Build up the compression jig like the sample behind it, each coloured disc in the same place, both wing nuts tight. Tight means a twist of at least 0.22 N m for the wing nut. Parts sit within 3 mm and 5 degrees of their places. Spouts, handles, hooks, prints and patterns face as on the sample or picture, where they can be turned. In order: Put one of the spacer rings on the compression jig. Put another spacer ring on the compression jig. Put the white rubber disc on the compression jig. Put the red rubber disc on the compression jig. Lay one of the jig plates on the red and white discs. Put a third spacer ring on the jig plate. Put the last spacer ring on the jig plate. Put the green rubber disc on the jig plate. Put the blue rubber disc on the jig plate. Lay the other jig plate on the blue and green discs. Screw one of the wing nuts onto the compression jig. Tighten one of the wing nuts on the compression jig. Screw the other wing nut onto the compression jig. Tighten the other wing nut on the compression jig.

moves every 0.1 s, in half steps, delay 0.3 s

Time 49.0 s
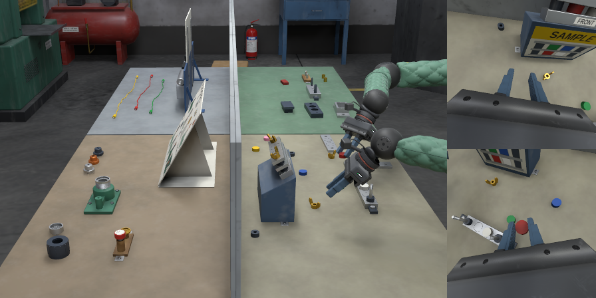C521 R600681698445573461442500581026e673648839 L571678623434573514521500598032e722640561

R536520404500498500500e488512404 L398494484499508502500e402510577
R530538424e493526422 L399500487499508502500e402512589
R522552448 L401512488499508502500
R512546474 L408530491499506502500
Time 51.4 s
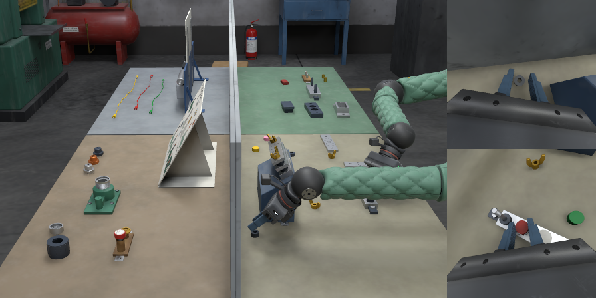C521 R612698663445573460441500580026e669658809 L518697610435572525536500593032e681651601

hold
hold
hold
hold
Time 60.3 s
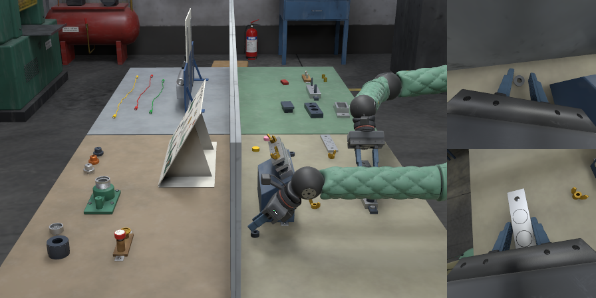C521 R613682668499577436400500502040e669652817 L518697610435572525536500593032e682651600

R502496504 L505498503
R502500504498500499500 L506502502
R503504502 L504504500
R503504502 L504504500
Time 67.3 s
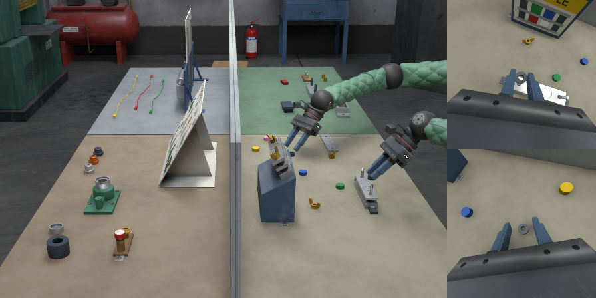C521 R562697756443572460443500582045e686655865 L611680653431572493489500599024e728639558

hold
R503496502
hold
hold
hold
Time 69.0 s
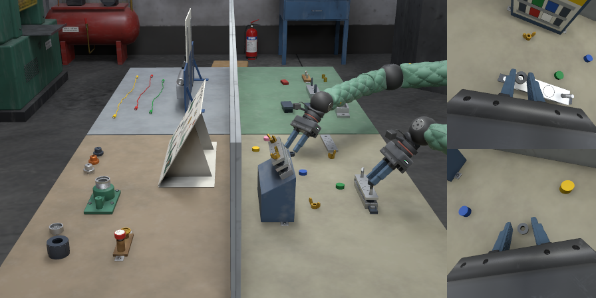C521 R562699756443572461443500582040e686656865 L611684653431572493489500599024e728641558

R502506501 L503508502
R502506501 L503508502
R502506501 L502506501
R503504502 L502506501
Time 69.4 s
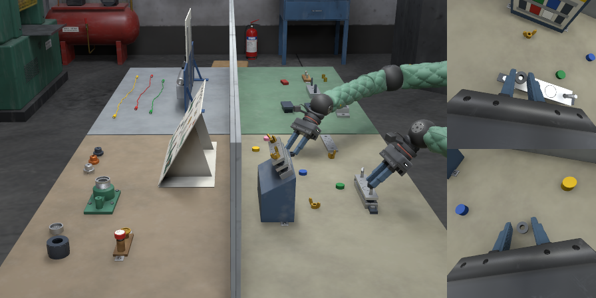C521 R562701757443572461443500582040e686657865 L611686653431572493489500599024e728642558

L503508502
L503510502
L503496502
hold
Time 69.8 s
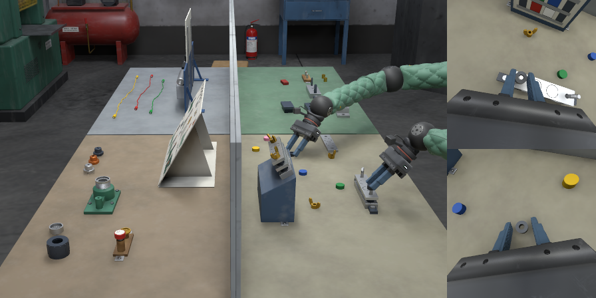C521 R562703756443572461443500582040e687658865 L611688653430571493489500599024e728642558

hold
hold
hold
hold
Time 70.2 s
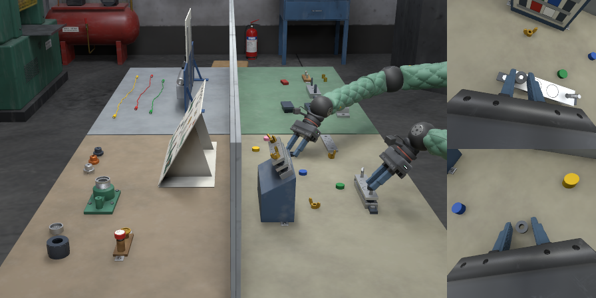C521 R562703756443572461443500582040e687658865 L611688653431572493489500599024e728643558

hold
hold
L503500502
L503504502
L502506501
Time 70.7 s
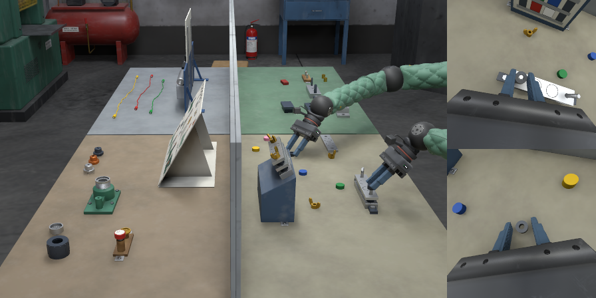C521 R562703757443572461443500582040e687658865 L611688653431572493489500599024e728643558

L502506501
L503506502
L503506502
L502508501
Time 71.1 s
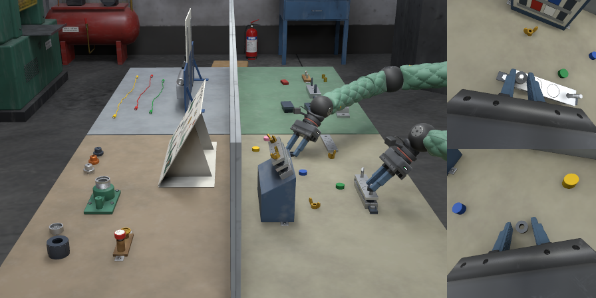C521 R562703756443572461443500582040e687658865 L612689653431572493489500599024e728643558

L502508501
L503506502
hold
hold
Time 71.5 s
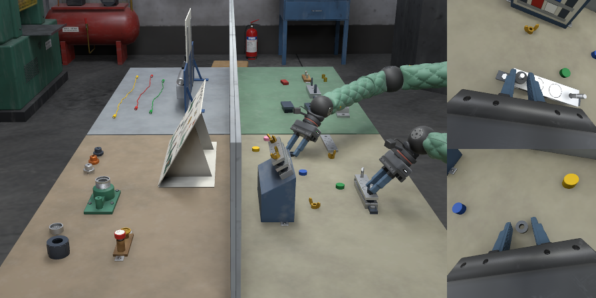C521 R562703756443572461443500582040e687658865 L611691653431572493489500599024e728644558

L502496501
hold
R502498501500500500472 L502496501500500500520
hold
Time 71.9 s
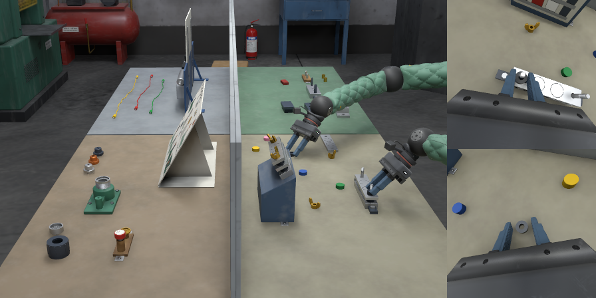C521 R562703756443572461443500582040e687658865 L612692653431572493489500599024e728644558

hold
hold
hold
hold
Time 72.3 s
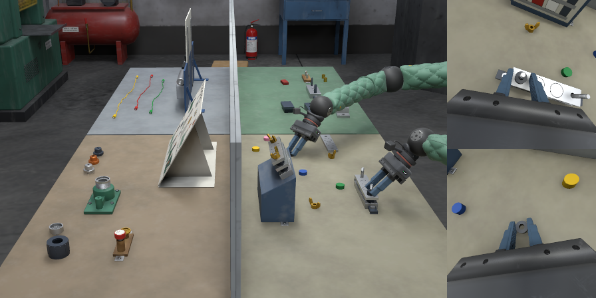C521 R562703756443572461443500582022e687658865 L612693653431572493489499599043e728644558

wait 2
L502494501
R503494502 L502488501
R503488502 L502476501
R503474502 L502462501498500499500
R510458492 L494450491495502497500
R523442472500498500500 L478440471490506493500
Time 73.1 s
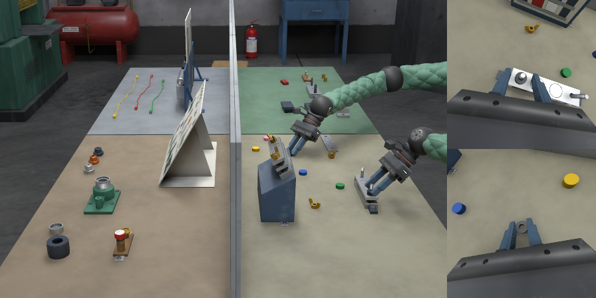C521 R562703757443572461443500582022e687658865 L611691653431572493489500599044e728644558

R538442448500496500500 L463442450487508491500e487478506
R554450428500496500500 L453450436485510490500e487478506
R564462415500494500500 L446456429485510490500e482484510
R565472414500494500500 L444460428483510489500e479488510
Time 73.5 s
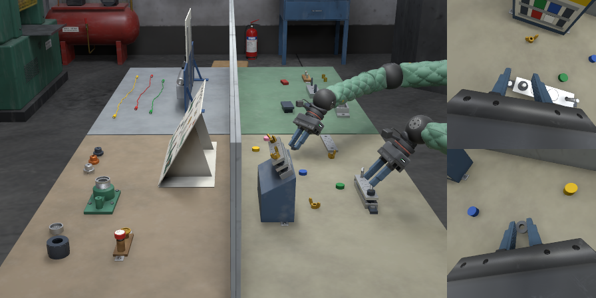C521 R565693752443572460442500582022e686655865 L608681649433574491492505600044e728641558

R563476414500494500500 L448466433485510490500e474492514
R565474411498492499500 L454468442485508493500e474492514
R565474414498494499500 L467474455489506495500e478496512
R567474412499494502500 L478480471e482496510
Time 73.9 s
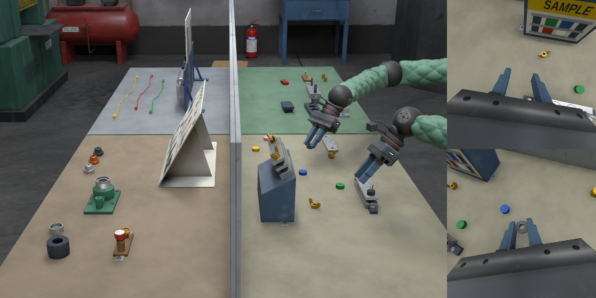C521 R578686734445572458439500580022e683651861 L596672633439578487501517599044e727636559

R567472412499494502500 L489486484
R567474412500494500500e476494442 L496490495
R567476412500494500500e475490436
R565478414500492500500
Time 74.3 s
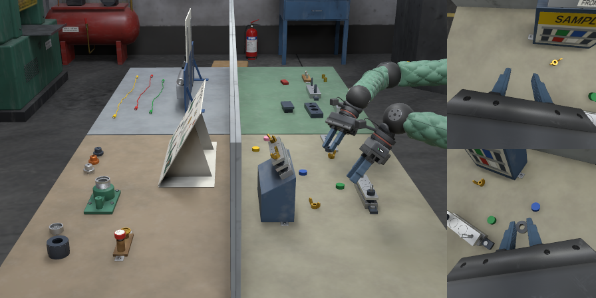C521 R591682715447572455436500577022e679650853 L588669624441579485505523597044e725634560

R563486417 L503498502
R558500425500496500500
R545516441500496500500
R525524469
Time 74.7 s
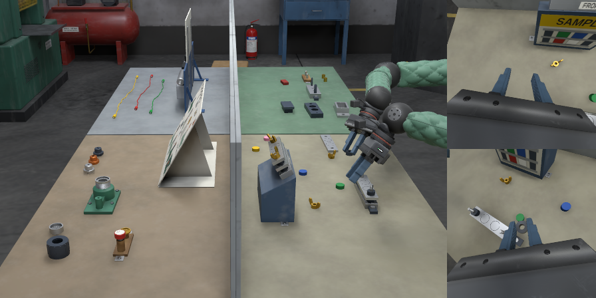C521 R605677695449572453432500573022e674648842 L588668624441579484505523597044e724634560

R510520492
hold
hold
hold
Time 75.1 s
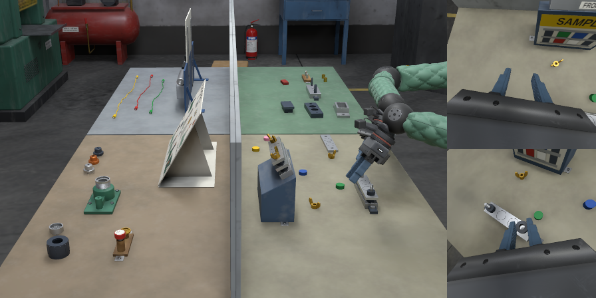C521 R612681684450572452431500572022e672651833 L588668624441579484505523597044e724634560

hold
R502500501
R502504501
R503506502
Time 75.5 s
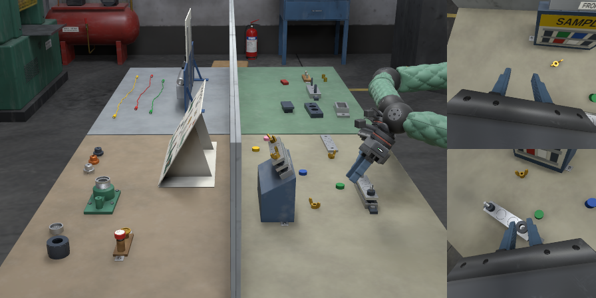C521 R612682684450572452431500572022e672652833 L588668624441579484505523597044e724634560

R503506502
R503506502
R502506501
R502506501
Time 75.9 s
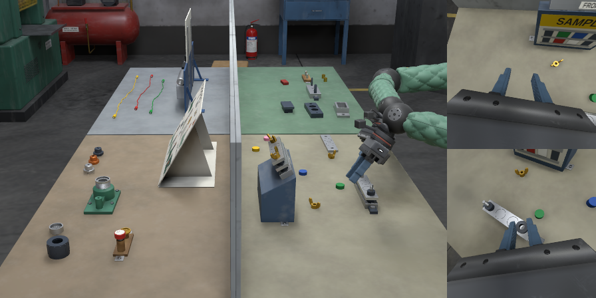C521 R612684684450572452431500572022e672652833 L588668624441579484505523597044e724634560

R502506501
R503508502e500508493
R503508502e500508493
R503506502e500508493
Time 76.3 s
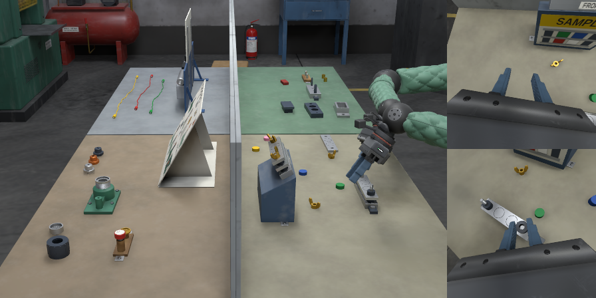C521 R612686684450572452431500572022e672654833 L588668624441579484505523597044e724634560

R502508501e499510490
R502508501
R503508502
R503508502
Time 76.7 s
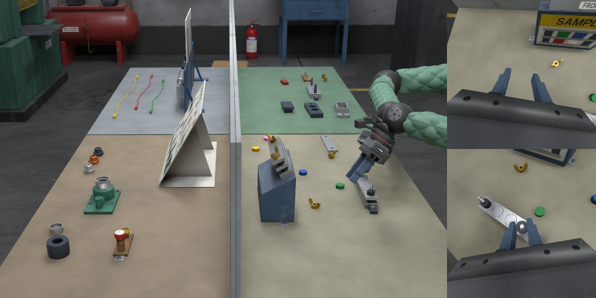C521 R612688684450572452431500572022e673655833 L588668624441579484505523597044e724633560

R503508502
R503506502
R502506501
R502506501
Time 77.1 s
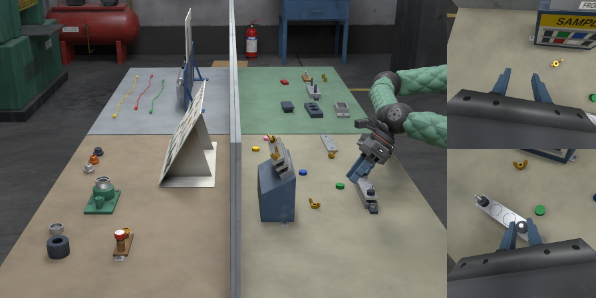C521 R612691684450572452431500572022e673656833 L588668624441579484505523597044e724633560

hold
hold
R503496502500500500522
hold
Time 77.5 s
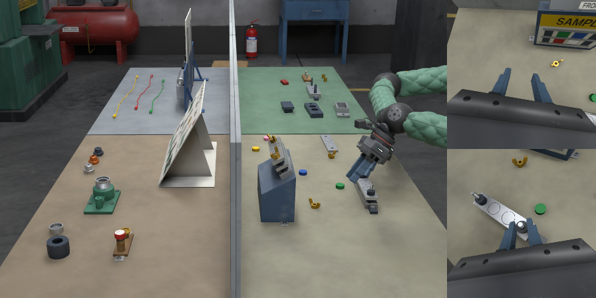C521 R612693684450572452431500572022e673657833 L588668624441579484505523597044e724633560

hold
hold
hold
hold
R502496501
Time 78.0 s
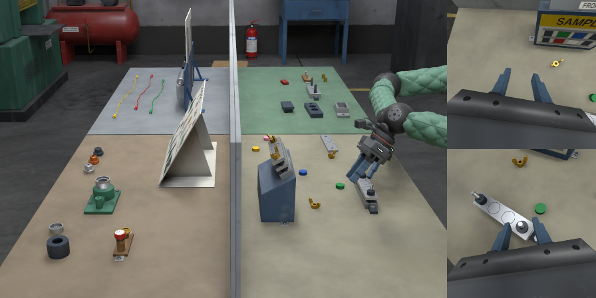C521 R613693684450572452431500572044e673657833 L588668624441579484505523597044e724633560

R502490501
R502480501
R502464501500496500500
R502448501500492500500
R489438502499482502500
R473440501499470502500
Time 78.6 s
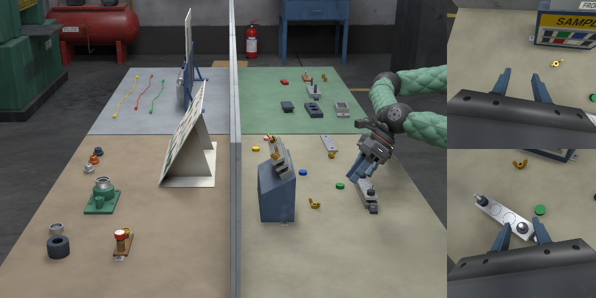C521 R612690684450572452431500572044e673657833 L588668624441579484505523597044e724633560

R453464503500464500500
R440502504498462499500
R445534505498462499500
R456550505500464500500
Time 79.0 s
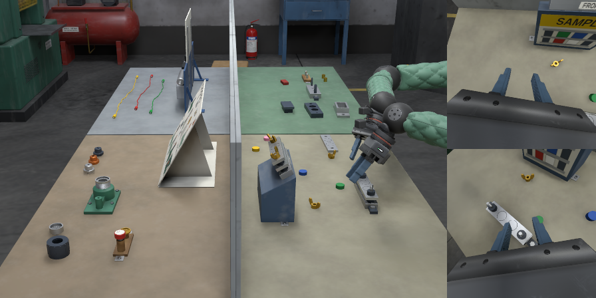C521 R608679684458572444420499559044e672650834 L588668624441579484505523597044e724633560

R475556503499468502500
R489554502499472502500
R498546503500482500500
R501532503502492501500
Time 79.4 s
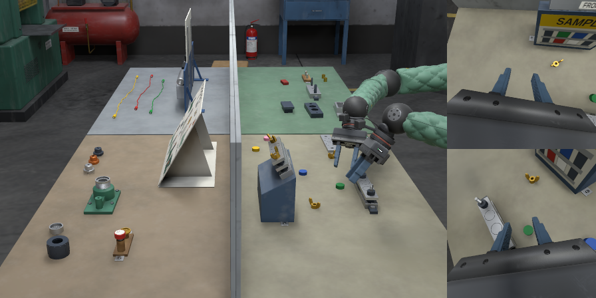C521 R597687685476572435406500535044e672653831 L588668624441579484505523597044e724633560

R502514501
hold
hold
R504506500497498501500
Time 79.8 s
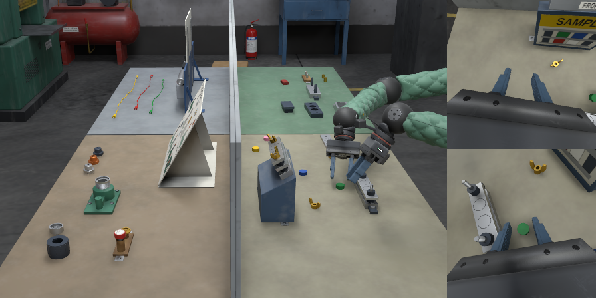C521 R595697685483572433403500525044e673661829 L588668624441579484505523597044e725633560

R504516500
R503520502
R502518501
R503514502
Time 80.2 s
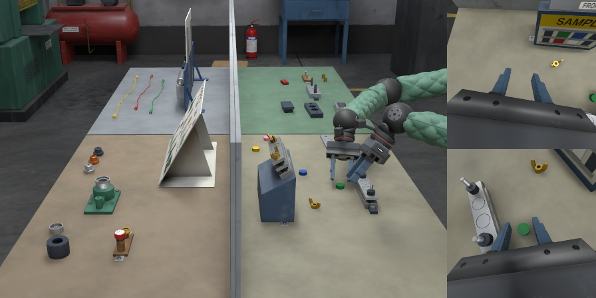C521 R596698685483571432403500524044e673662829 L588668624441579484505523597044e724633560

R503508502
hold
hold
hold
